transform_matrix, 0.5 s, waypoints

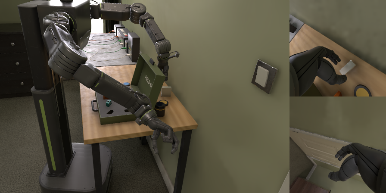R 541 -551 922, 8 -82 -57, 100 8 1, 44, tips 12 11 105, 20 68 105, 6 67 106, -9 34 55, -18 32 49. L 564 76 909, 11 -40 -91, -2 -92 40, 39, tips 13 -13 104, 20 -65 105, 5 -66 106, -8 -34 55, -18 -33 50. Base. Camera 477 -1175 1485, -2 87 -49, 100 5 4
right matrix: -0.037 0.996 0.075 0.541 0.565 0.083 -0.821 -0.551 -0.824 0.012 -0.566 0.922; gripper: 0.044; thumb: 0.012 0.011 0.105; index: 0.020 0.068 0.105; middle: 0.006 0.067 0.106; ring: -0.009 0.034 0.055; little: -0.018 0.032 0.049
left matrix: 0.994 -0.016 0.106 0.564 0.028 -0.916 -0.399 0.076 0.103 0.400 -0.911 0.909; gripper: 0.039; thumb: 0.013 -0.013 0.104; index: 0.020 -0.065 0.105; middle: 0.005 -0.066 0.106; ring: -0.008 -0.034 0.055; little: -0.018 -0.033 0.050
base: 0.000 0.000 0.000

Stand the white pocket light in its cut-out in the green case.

right matrix: -0.037 0.996 0.076 0.541 0.564 0.083 -0.822 -0.551 -0.825 0.013 -0.565 0.922; thumb: 0.012 0.012 0.105; middle: 0.006 0.068 0.106; little: -0.017 0.032 0.049
left matrix: 0.985 0.078 0.157 0.571 0.137 -0.903 -0.406 0.066 0.110 0.422 -0.900 0.884; gripper: 0.040; middle: 0.005 -0.066 0.105; little: -0.017 -0.033 0.050
